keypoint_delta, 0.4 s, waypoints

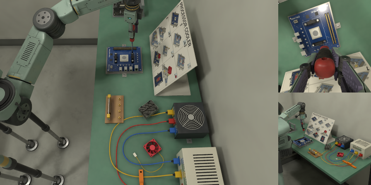R -8 752 762, 1 100 0, 26 0 97, 31. Camera 1745, 3 87 48, 100 -3 0

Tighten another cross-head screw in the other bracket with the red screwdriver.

R501502502472500531525500462
